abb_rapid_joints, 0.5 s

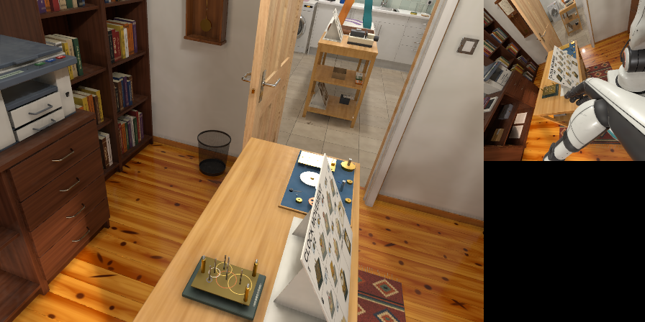R joints -86 -14 119 -86 121 162, 300 293 1190, 80 25 -54, 5 -93 -36, 136, tips 21 -15 175, 30 148 177, 6 149 178, -18 150 173, -40 147 146. Torso joints 483. Base. Camera 476 489 1537, 35 -77 -54, -88 -47 10
MoveAbsJ [-85.7,-14.3,118.5,-85.7,121.0,162.2], vmax, fine, tool0;
g_MoveTo 136.3;
Set_thumb [21.2,-15.5,175.3];
Set_index [30.0,148.4,177.0];
Set_middle [5.6,149.1,178.0];
Set_ring [-17.8,149.7,172.7];
Set_little [-39.9,147.0,145.9];
Set_torso [482.6];
Set_base [0.0,0.0,0.0];

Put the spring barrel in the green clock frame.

MoveAbsJ [-85.6,-14.8,118.8,-85.8,121.0,162.1], vmax, fine, tool0;
Set_base [3.5,-25.4,0.0];
